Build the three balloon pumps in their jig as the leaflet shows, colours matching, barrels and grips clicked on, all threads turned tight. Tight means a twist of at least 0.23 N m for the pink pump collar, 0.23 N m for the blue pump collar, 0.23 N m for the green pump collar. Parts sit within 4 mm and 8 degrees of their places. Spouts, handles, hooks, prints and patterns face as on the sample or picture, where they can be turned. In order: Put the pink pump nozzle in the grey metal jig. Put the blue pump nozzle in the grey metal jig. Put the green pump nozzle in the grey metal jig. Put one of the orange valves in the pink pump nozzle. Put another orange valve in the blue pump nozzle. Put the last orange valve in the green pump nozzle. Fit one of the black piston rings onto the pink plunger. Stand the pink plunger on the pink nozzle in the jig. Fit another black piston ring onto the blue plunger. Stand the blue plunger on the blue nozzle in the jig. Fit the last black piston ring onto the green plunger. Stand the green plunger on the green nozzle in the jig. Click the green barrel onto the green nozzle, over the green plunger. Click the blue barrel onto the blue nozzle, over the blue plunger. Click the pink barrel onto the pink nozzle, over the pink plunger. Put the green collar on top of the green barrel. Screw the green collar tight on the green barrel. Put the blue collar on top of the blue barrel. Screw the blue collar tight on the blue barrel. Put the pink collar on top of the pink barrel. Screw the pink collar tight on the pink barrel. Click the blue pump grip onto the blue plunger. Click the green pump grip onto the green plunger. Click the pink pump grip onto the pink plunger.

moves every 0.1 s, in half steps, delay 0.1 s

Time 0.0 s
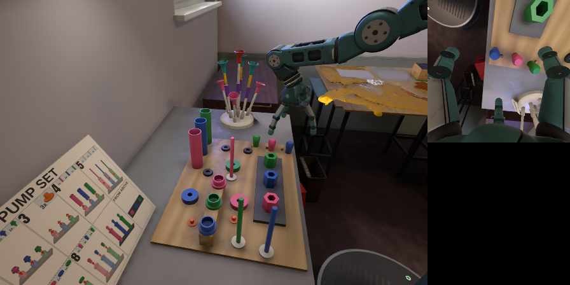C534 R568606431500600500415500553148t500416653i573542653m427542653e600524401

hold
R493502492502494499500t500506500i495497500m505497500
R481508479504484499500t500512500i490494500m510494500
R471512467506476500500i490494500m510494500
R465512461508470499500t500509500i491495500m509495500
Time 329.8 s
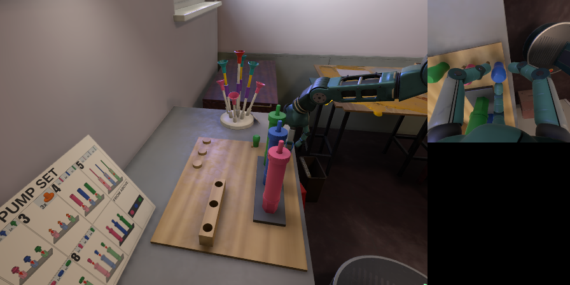C534 R571624427500600500560500420036t500476653i523513653m476514652e629539376

Rt500505500i495497500m504498500
Rt500505500i495497500m504498500
Rt500505500i495497500m504498500
Rt500506500i498499500m504498500
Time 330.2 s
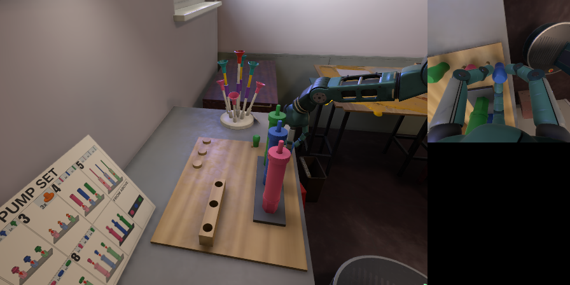C534 R571624427500600500560500420027t500481653i519511653m479512653e630539376

Rt500507497i491495496m508495497
Rt500519489i475486484m524486485
Rt500530480i463478470m536479472
Rt500526484i467481476m532482477
R500500500t500522487i470483480m529483481
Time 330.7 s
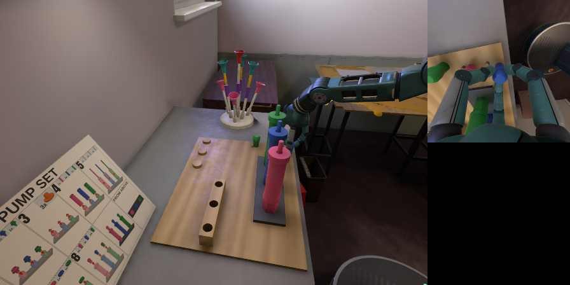C534 R571624427500600500560500420022t500484652i517510652m481511652e630539376

R500492500
R500476500
R499450498
R501424496
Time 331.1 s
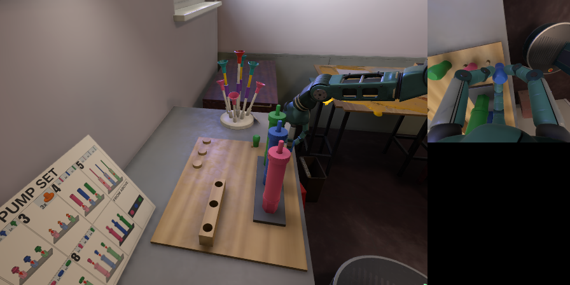C534 R571619427500600500560500420022t500484652i517510652m481511652e632541374

R499406492t500524485i469482477m531483478
R500400485t500527483i466481473m534481474
R498398480499506498500t500529480i463479469m537479470
R497402476499516498500t500531479i461478467m539478468
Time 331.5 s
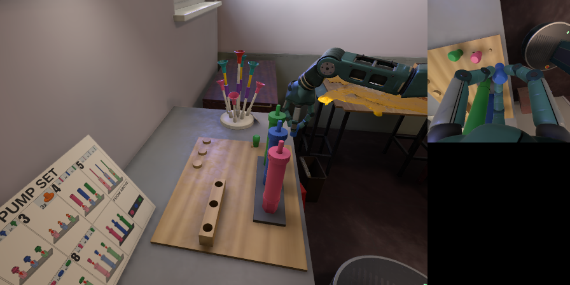C534 R571600424499600500560501420022t500484652i517510652m481511652e635544371

R493410473500526500500i461478467
R494418468500532500500i461478467
R492424463499536498500
R489428457499538498500
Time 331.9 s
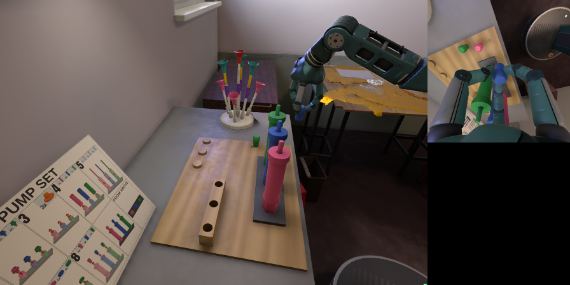C534 R570579417500600501540501408021t500484651i517510652m481511652e631543368

R482432451500538500500
R479438446500538500500
R473448441497538499500
R468456439497536499500
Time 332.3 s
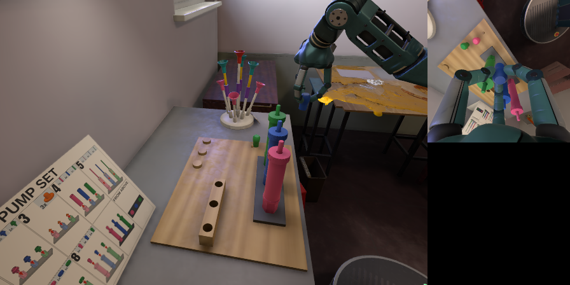C534 R567567407499600501516501401021t500484651i517510652m481511652e625540366

R462464441499530498500
R457474442500522500500
R448482441500512500500t500528482i463480471m537480471
R434488437t500523486i469483478m531483478
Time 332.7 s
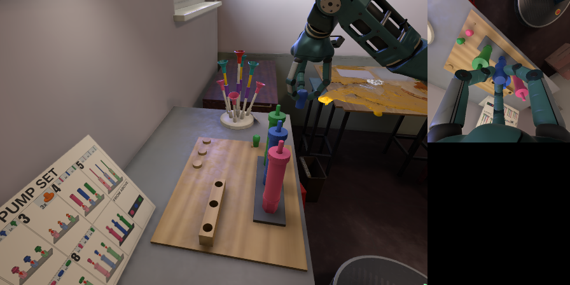C534 R559560393499600501496501400021t500484651i517510652m481511652e616535362

R428494443t500521488i470484480m530484480
R436498455i470484480m530484480
R456502472t500525485i467482476m533482476
R479510488t500524486i467483477m532483477
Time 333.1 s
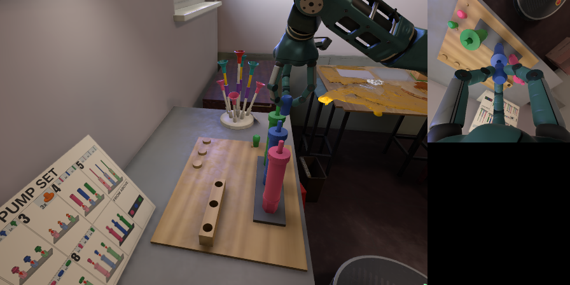C534 R545559382500600501495501400022t500484652i517510652m481511652e606527356

R496512499t500522488i470485480m530484480
Ri470485480m530484480
R503502501i470485480m530484480
Ri470485480m530484480
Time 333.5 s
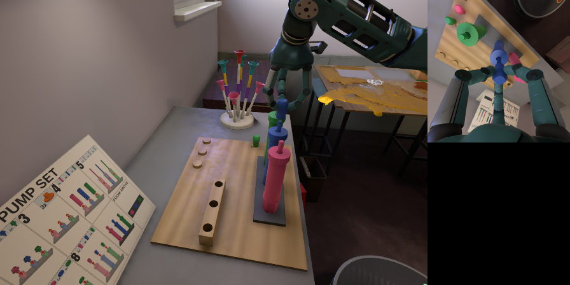C534 R543561381500600501495501400022t500484652i517510652m481511652e604525355

Ri470485480m530484480
Ri470485480m530484480
Ri470485480m530484480
R501502502i470485480m530485480
R501508504498500501500i470485480m530485480
